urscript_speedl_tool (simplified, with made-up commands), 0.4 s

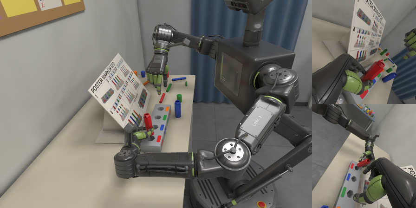R -8 399 756, 0 100 -7, -36 -7 -93, 41, tips 15 6 125, 15 81 126, 7 43 74, -10 40 66, -21 39 59. L -76 505 616, 65 29 70, 75 -9 -65, 11, tips 22 -29 125, 15 -64 126, 6 -45 63, -10 -43 56, -22 -41 51. Base. Camera 599, -4 53 85, 100 8 0

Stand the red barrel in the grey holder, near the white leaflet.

right: speedl(in_tool([-0.024, 0.221, 0.021, -0.16, 0.10, -0.30]), a=5)
right: rq_move(174)
right: set_thumb([0.000, 0.009, 0.000])
right: set_index([0.000, -0.009, -0.001])
right: set_middle([0.000, 0.000, 0.000])
right: set_ring([0.000, 0.000, 0.000])
right: set_little([0.000, 0.000, 0.000])
left: speedl(in_tool([0.000, 0.000, 0.000, 0.00, 0.00, 0.00]), a=5)
left: rq_move(255)
left: set_thumb([0.000, 0.000, 0.000])
left: set_index([0.000, 0.000, 0.000])
left: set_middle([0.000, 0.000, 0.000])
left: set_ring([0.000, 0.000, 0.000])
left: set_little([0.000, 0.000, 0.000])
set_base([0.000, 0.000, 0.000])
